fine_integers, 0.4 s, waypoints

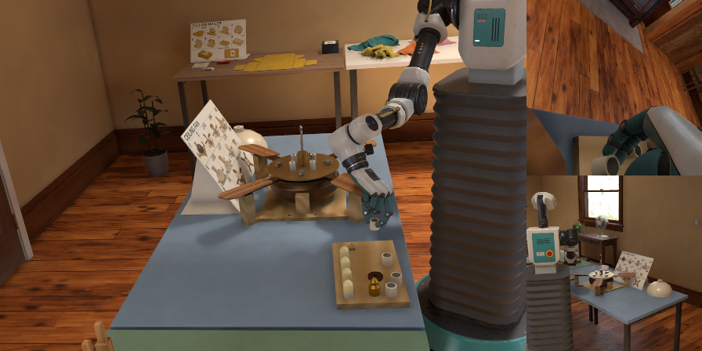R 609 -107 838, 25 -1 -97, 6 100 0, 18, tips 16 31 124, 24 64 125, 6 63 126, -10 40 60, -21 40 54. Base. Camera 1783 495 1524, -72 -59 -38, -60 79 -9
60946,-10735,83808,903,28910,-98,1760,1551,3095,12443,2366,6414,12550,624,6294,12561,-969,4021,5965,-2092,3993,5396,0,0,0

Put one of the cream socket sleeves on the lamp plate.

58238,-20294,88576,5140,28898,-502,290,1634,4278,12146,2270,5852,12416,607,5636,12311,-1015,4153,5647,-2095,4045,5193,-1,-1,3
